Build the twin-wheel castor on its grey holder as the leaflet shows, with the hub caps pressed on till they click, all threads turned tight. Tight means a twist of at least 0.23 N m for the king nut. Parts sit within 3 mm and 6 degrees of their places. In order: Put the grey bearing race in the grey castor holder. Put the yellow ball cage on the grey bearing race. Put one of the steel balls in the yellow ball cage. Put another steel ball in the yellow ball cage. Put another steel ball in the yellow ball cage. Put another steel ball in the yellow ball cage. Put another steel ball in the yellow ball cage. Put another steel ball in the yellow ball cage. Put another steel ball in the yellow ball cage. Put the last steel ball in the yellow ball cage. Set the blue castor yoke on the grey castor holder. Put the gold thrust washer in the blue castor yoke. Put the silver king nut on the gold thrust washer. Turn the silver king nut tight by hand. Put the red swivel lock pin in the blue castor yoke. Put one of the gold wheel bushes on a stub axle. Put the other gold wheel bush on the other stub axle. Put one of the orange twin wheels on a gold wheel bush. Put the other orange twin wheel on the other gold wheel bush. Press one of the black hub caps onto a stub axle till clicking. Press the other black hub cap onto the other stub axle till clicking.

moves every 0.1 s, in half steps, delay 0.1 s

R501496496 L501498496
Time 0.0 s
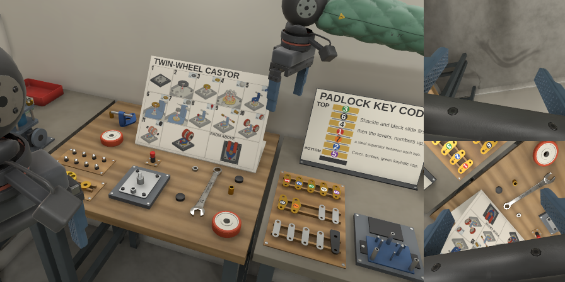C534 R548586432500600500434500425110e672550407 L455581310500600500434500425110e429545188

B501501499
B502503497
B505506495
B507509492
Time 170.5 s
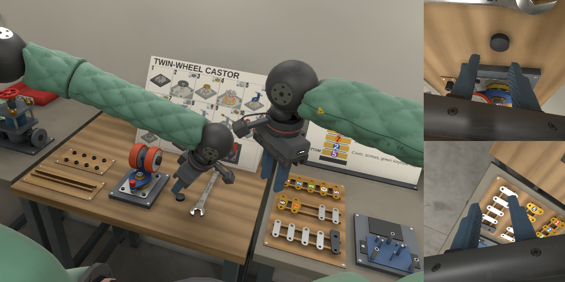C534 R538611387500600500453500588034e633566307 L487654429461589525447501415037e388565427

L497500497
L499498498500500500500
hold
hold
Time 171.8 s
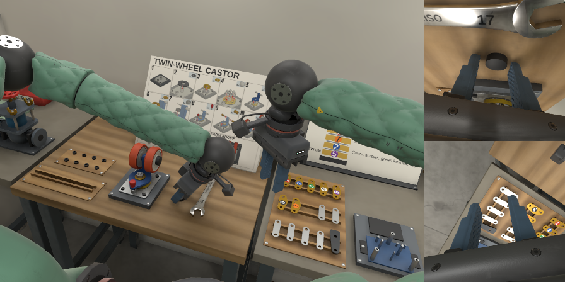C534 R537611386500600500453500588034e634566307 L487662429458587527446500416037e392570427

hold
hold
hold
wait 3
L501470498498498491500
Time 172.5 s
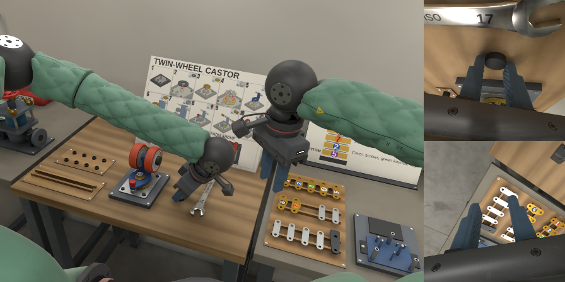C534 R537611386500600500453500588034e634566307 L486662429458587527446500416025e392570427

L501438498497498481500e466480501
L501406498491496464500e425474502
L498388499486494453500e390484500
L486380504482494445500e366504495
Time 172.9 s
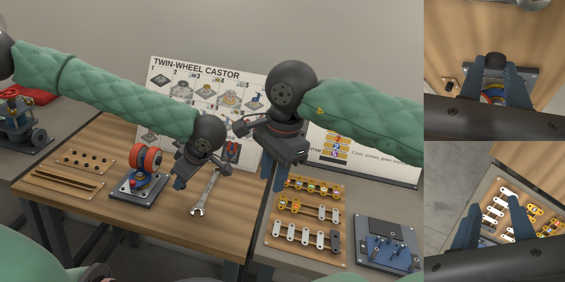C534 R538611386500600500453500588034e633566307 L487648429474594522449506414025e382565427

L473388513480494445500e358518489
L451414528478492444500e344538479
L429446538478492446500e339558467
Re499502504 L410470545478494446500
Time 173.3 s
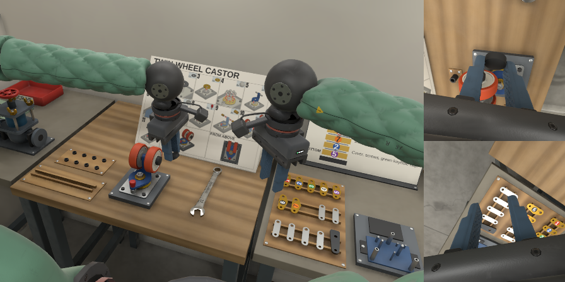C534 R537611386500600500453500588034e634566307 L482629431507599510455512411025e352566424

L403486549476494445500
L398490552474494445500
L398500550474494447500
L405514548472494446500
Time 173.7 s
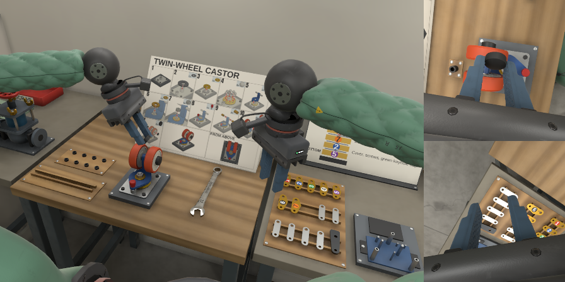C534 R537611386500600500453500589034e634566306 L460625443548587493466512407025e317583412

L420538542471496448500
L444570530470498450500
L471588513472498453500
L500582500479498465500e501600467
